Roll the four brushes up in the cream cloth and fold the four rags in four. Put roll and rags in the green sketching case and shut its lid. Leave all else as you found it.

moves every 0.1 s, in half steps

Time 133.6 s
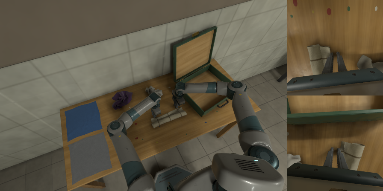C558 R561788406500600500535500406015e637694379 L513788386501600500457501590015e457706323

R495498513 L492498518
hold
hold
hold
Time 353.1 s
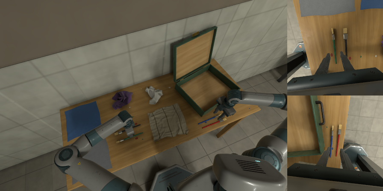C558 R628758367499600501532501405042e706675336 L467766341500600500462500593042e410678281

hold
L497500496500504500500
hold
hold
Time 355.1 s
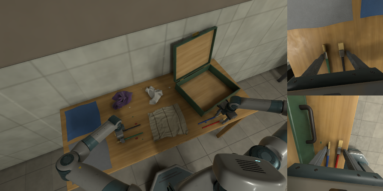C558 R646788373500600500535500406071e709681331 L448787344500600499465501594097e408688276

Re494498511
hold
R500498500
hold
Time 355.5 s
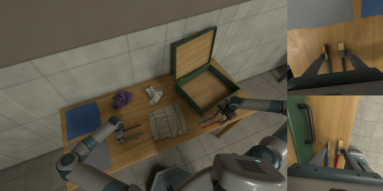C558 R646788373500600500535500406071e708681332 L448788344500600500465500594097e408688276

hold
R497498501500500500494 L501498494500500500495
R495498502 L501498489
R492498502500500500495 L501498487500500500495
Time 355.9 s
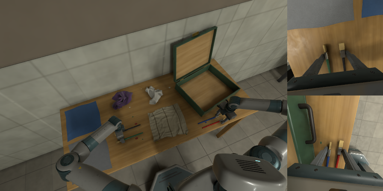C558 R645788374500600500535500406059e708681332 L448788343500600500465500594086e408688275

R492498502 L501500485
R491498504500500500495 L501500485500500500495
R491498504 L501498485
R491498504500500500494 L501498485500500500495
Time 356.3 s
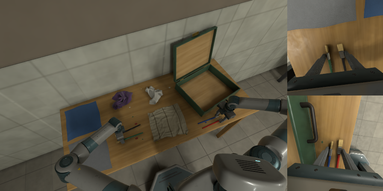C558 R644788375500600500534500406048e707681333 L448788341500600500465500594076e407688274

R491498504 L503498486
R492496502500500500495 L504498484500500500495
R492496502 L502498483
R492498502500500500495 L501498485500500500495
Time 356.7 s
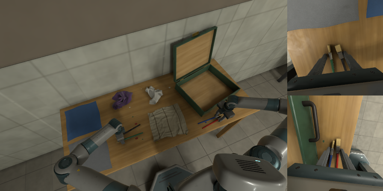C558 R643788376500600500534500406038e706681335 L449788339500600500465500594066e407688272

R493498505 L501500485
L501500489500500500495
R497498501
L499498497500500500495
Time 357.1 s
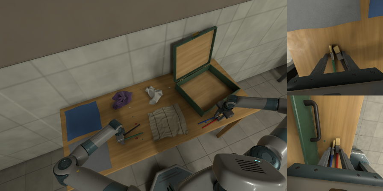C558 R642788376500600500534500406039e706681336 L449788337500600499465500594057e406688271

hold
L499498497502500501495
hold
L501498498500500500495
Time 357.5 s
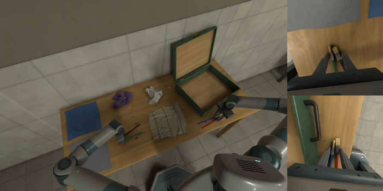C558 R642788376500600500535500406039e706681336 L449788337499600500465500594047e406688271

hold
R499498497502500501495 L501498498500500500495
hold
R500498500 L499498497500500500495
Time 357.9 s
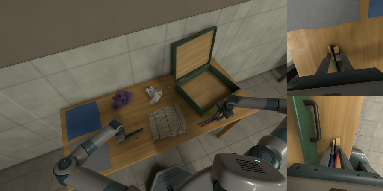C558 R642788376500600501535501406034e706681336 L449788337499600500465500594037e406688271

R500498500500500500495
L499498497500500500495
R498498499500500500496
L499500497500500500494
R499498497
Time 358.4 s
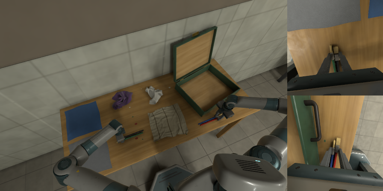C558 R642788377499600500535501406030e706681336 L449788337500600500465500594033e406688271

hold
R499498497500500500506
L501500498500500500505
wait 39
R501498498501500498504
hold
L499500497
hold
hold
hold
hold
hold
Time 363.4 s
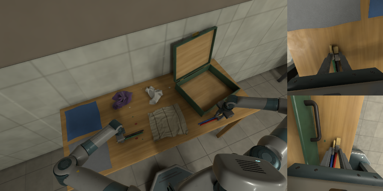C558 R642788376500600500535501406029e706681336 L449788337500600500465500594033e406688271

hold
hold
hold
hold
R498498499
hold
hold
hold
R501498498500500500500
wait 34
R498498499
L499500497
hold
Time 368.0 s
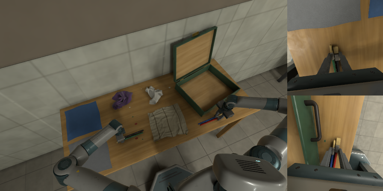C558 R642788377500600500535500406029e706681336 L449788337500600500465500594033e406688271

hold
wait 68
R499492497 L501492498
R497484496 L504484497
R493474496 L507474499
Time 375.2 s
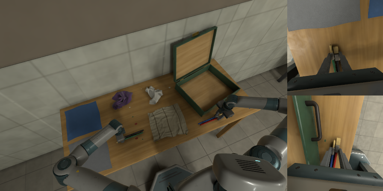C558 R641787377500600500535500406029e706681336 L449787337500600499465500594033e406688271

R486466492 L515468501
R463464484 L543466510
R436464476 L573466517e521488553
R411464467e462496552 L601464524e534488576
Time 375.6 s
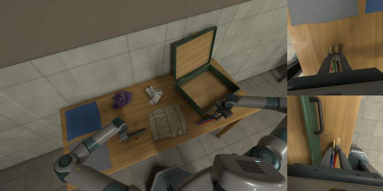C558 R635782374500600501534501406029e705680337 L457781339500600500465500594033e407686274

R399466463e452496563 L616464529e541490587
R399468460e445496568 L625470530e553498595
R404474463 L628476529e559504596
R411482467 L630486530e567508598
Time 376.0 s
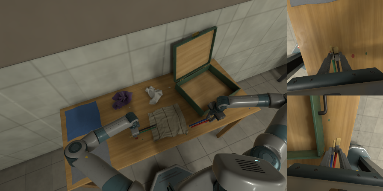C558 R618777368500600501535501406029e697680347 L477777344499600499465500594033e415685289

R420490472 L630494530
R425496475 L631500531
R427498476 L631502531
R427498476 L631502531
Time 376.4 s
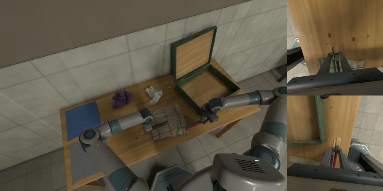C558 R606776364500600500535500406029e687681356 L499777350499600499465501594033e428688306

R426498477 L630504530e594520581
R425498484 L620512527e592518573
R421498493 L605520525
R422498501e423504549 L584532521
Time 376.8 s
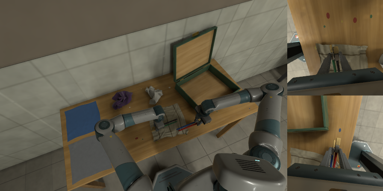C558 R594777362500600500535500406029e676683365 L518780355499600499465501594033e443691319

R425496507 L566536518
R438496509 L543536510
R452498508 L522532505
R466498504 L508526502
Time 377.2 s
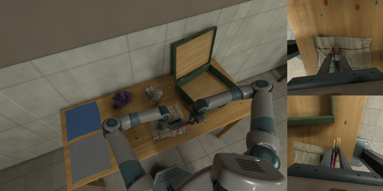C558 R584776364500600500535500406029e665683371 L525785358499600499465501594033e451695323

R476498503 L503520499
L499512497
hold
hold
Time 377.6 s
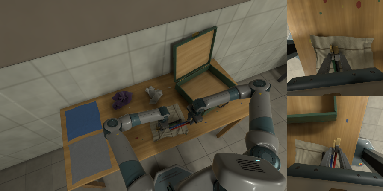C558 R582776364500600500535500406029e662684372 L525788358500600499465500594033e452697323

hold
L499498497
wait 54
L499498497500500500510
L499498497500500500508
hold
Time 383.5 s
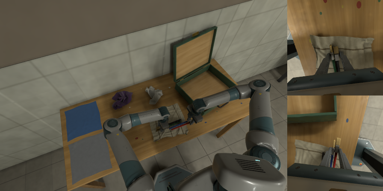C558 R582776364500600500535500406029e662684372 L525788358500600499465501594041e452697323

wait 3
L499496497
R495498497 L499484497
R493498496 L499470497
R487500495 L497450496
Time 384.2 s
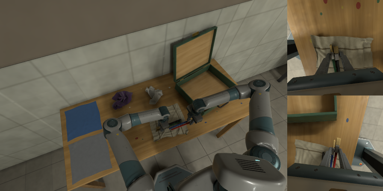C558 R581777364500600500535500406029e662684372 L525786358499600499465500594041e451696323

R483500493 L496440495501498498500
R474502490 L490440485501490498500
R462504486500502500500 L480450473500480500500
R451506482500504500500 L472460460500468500500
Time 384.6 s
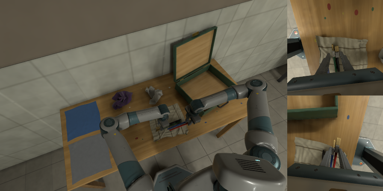C558 R577777363500600500534500406029e658685374 L524777356500600500461500592041e448691322

R443508480500506500500 L467468452500460500500
R438508480500506500500 L462472449500456500500
R436508479500506500500 L461476447500454500500e457490470
R436508479502506501500 L463476448500454500500e456486469
